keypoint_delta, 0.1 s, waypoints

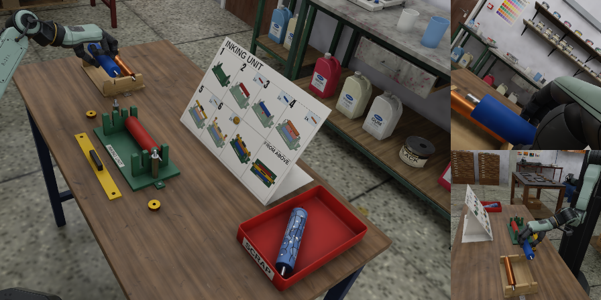R -316 648 1132, 36 90 26, 74 -44 51, 32, tips 20 32 148, 30 82 150, 9 83 149, -14 51 68. Camera 776, 8 66 75, 99 -12 0

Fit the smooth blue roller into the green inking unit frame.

R510493472513494507491507491t506549476i497471490m498474489r500499500
